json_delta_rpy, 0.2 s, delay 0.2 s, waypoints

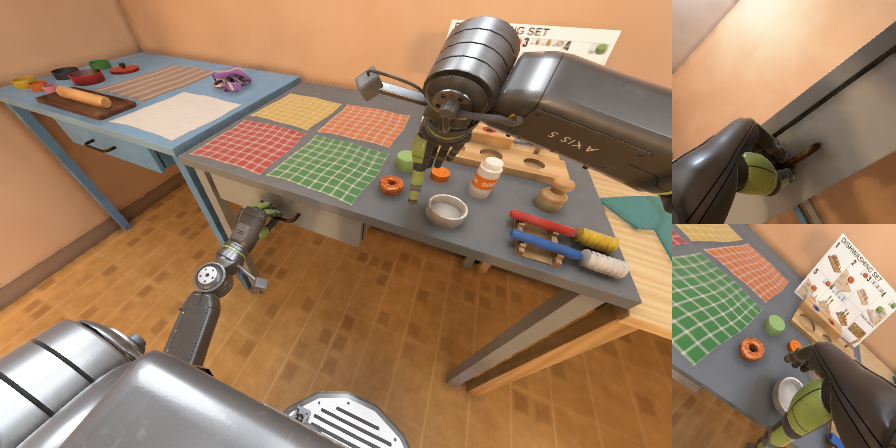R 491 28 959, 0 0 -100, 100 0 0, 96, tips 15 -12 123, 21 106 124, 4 106 125, -13 107 122, -28 104 102. L 473 354 758, 89 -4 -45, -45 2 -89, 0, tips 15 -39 125, 21 -51 126, 4 -50 125, -13 -51 122, -28 -56 110. Base. Head 22 47. Camera 95 31 1226, 64 25 -73, 37 -93 0

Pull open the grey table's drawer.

{"right": {"position": {"x": 0.0, "y": 0.3, "z": -0.1}, "rotation": {"roll": 0.1, "pitch": 0.0, "yaw": 0.0}}, "left": {"position": {"x": 0.1, "y": 0.0, "z": 0.3}, "rotation": {"roll": 0.1, "pitch": 0.4, "yaw": -0.1}, "thumb": {"thumb_x": 6.9, "thumb_y": -43.6, "thumb_z": -26.2}, "index": {"index_x": -2.0, "index_y": 20.0, "index_z": -12.0}, "middle": {"middle_x": 1.0, "middle_y": 10.0, "middle_z": -7.0}, "ring": {"ring_x": 0.8, "ring_y": 9.0, "ring_z": -3.6}, "little": {"little_x": 1.0, "little_y": 4.0, "little_z": -1.0}}}
